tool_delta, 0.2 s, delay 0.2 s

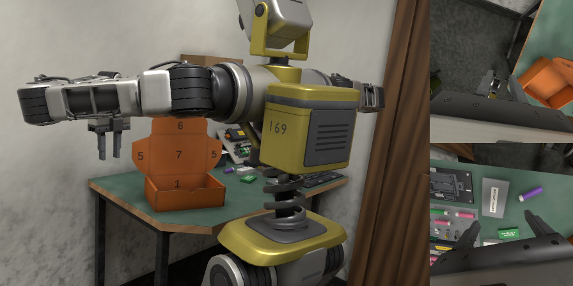R 287 345 1354, 0 100 10, -44 9 -90, 96. L -286 280 1011, 2 100 0, 67 -1 75, 36. Base. Camera 1257, 2 21 98, 100 -8 0

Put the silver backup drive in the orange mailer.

R521467540492505542500 L500500500 B500500500
